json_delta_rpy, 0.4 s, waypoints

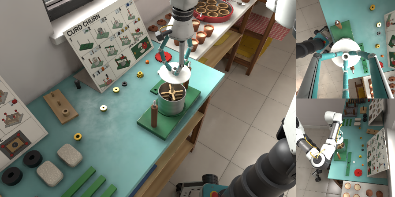R 356 -260 1026, 0 1 -100, 25 -97 0, 21, tips 0 -16 199, 15 9 199, -15 9 199. Base. Camera 370 333 1556, 9 -64 -76, -99 -14 0

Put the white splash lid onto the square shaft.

{"arm": {"position": {"x": 0.5, "y": -0.5, "z": -8.3}, "rotation": {"roll": -0.5, "pitch": -0.1, "yaw": 0.5}, "grip": 0.04, "thumb": {"thumb_x": 0.0, "thumb_y": 14.0, "thumb_z": -4.9}, "index": {"index_x": -16.9, "index_y": -11.7, "index_z": -7.0}, "middle": {"middle_x": 14.9, "middle_y": -11.3, "middle_z": -6.6}}, "base": {"forward": -0.1, "left": 0.9, "turn_left": 0.0}}
